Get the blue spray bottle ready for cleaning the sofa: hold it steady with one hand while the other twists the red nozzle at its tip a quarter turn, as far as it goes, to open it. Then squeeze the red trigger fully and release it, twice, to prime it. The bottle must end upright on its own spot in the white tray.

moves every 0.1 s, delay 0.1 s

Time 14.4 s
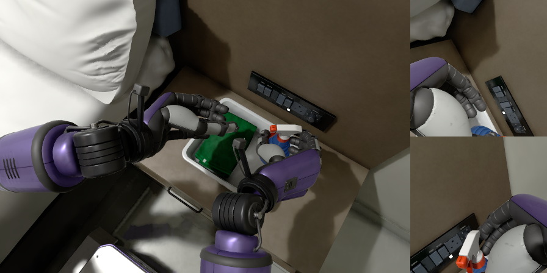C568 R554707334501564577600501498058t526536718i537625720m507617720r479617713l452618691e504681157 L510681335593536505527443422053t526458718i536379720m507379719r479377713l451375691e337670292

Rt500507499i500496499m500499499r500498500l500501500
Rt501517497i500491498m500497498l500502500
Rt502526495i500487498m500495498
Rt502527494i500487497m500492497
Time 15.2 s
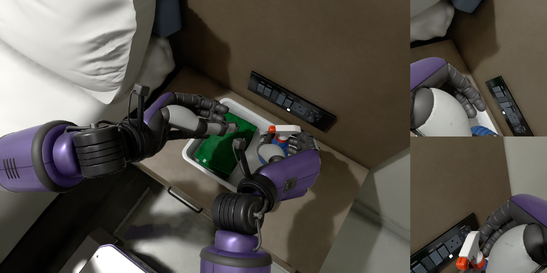C568 R554708334501564577600501498039t525548716i536614718m507611718r479612713l452616691e504681157 L510681335593536505527443422053t526458718i536379720m507379719r479377713l451375691e337670292

Rt504521495m500491498r500497500l500497500
Rt504522495
hold
hold
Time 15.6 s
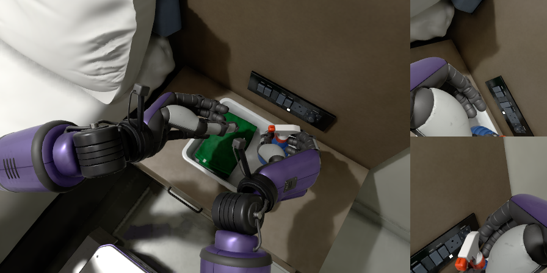C568 R554708334501564577600501498038t525548717i536613718m507611719r479610713l452613691e504681157 L510681335593536505527443422053t526458718i536379720m507379719r479377713l451375691e337670292

hold
hold
hold
hold
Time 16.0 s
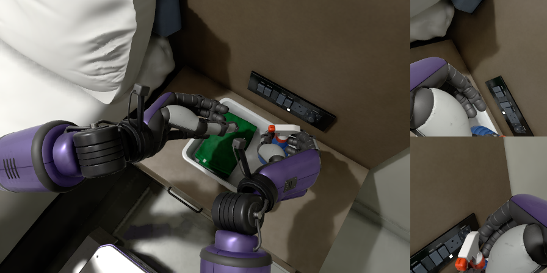C568 R554708334501564577600501498038t526548717i536613718m507611719r479609713l452613691e504681157 L510681335593536505527443422053t526458718i536379720m507379719r479377713l451375691e337670292

R499497499
hold
hold
R500498499
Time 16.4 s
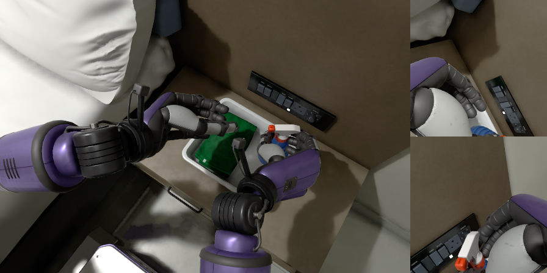C568 R554707334501564576600501498038t526548717i536613718m507611719r479609713l452613691e504681157 L510681335593536505527443422053t526458718i536379720m507379719r479377713l451375691e337670292

hold
Rt502512498i500496500m500495499
Rt501500500i500499500m500499500e510496506
Rt500499500i500501500m500502500r500502500l500502500
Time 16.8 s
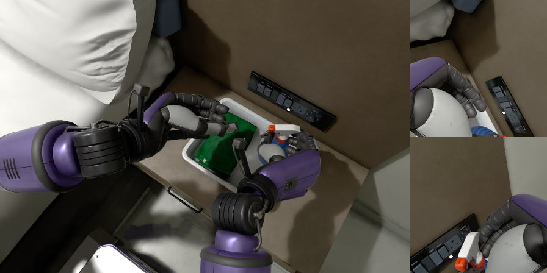C568 R554707334501564577600501498043t525544718i536614718m507612719r479609713l452613691e505680157 L510681335593536505527443422053t526458718i536379720m507379719r479377713l451375691e337670292

Rt500501499i500502499m500502499r500503500l500503500e509496506
Rt500503498i500503499m500502499r500505500l500505500
Rt500500498i500508500m500509499r500512500l500512500
Rt500496499i501514501m501511499r500514500l500517500
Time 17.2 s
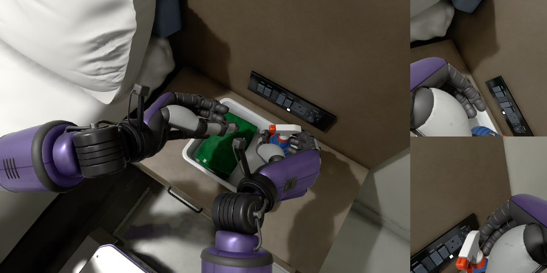C568 R554707334501564577600501498054t526538717i536619718m506618719r479616713l452619691e507680157 L510681335593536505527443422053t526458718i536379720m507379719r479377713l451375691e337670292

Rt501495500i501516502m501514500r500514500
Rt501497501i501513502m500507501
R499499499m500502501
Ri500497500
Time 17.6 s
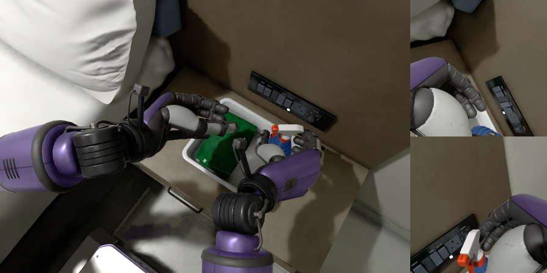C568 R554707334501564577600501498073t526534718i537637720m507630719r478629713l452633691e507680157 L510681335593536505527443422053t526458718i536379720m507379719r479377713l451375691e337670292

Rt500501500i500492499
Rm500499500
Ri500496500
hold
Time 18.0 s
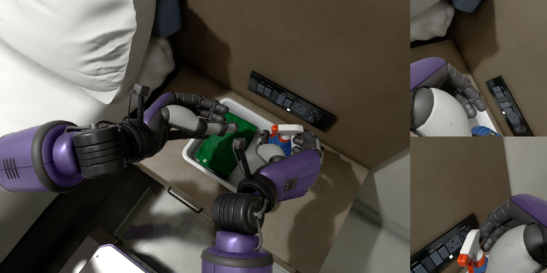C568 R554707334501564577600501498068t526535718i537629719m507629719r478629713l452633691e507680157 L510681335593536505527443422053t526458718i536379720m507379719r479377713l451375691e337670292

hold
Ri500499500
hold
Ri500499500
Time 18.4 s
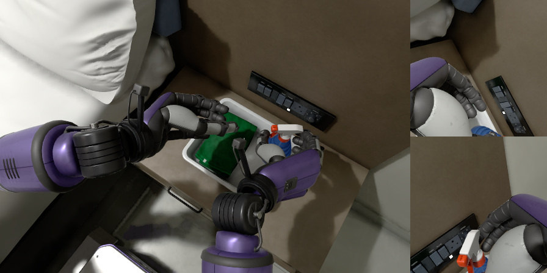C568 R554707334501564577600501498067t526535718i537629720m507628719r478629713l452633691e507680157 L510681335593536505527443422053t526458718i536379720m507379719r479377713l451375691e337670292

hold
hold
Ri500499500
R500500499
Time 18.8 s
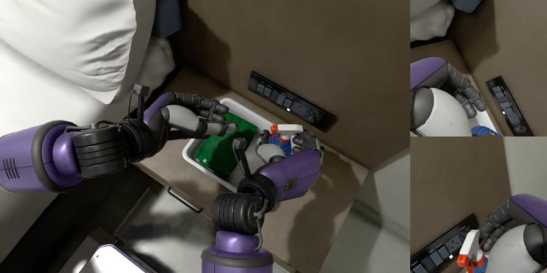C568 R554707334501564577600501498067t526535718i537628720m507628719r478629713l452633691e507680157 L510681335593536505527443422053t526458718i536379720m507379719r479377713l451375691e337670292

hold
hold
hold
R499498500t500505500i500499500m500495500r500495500l500495500
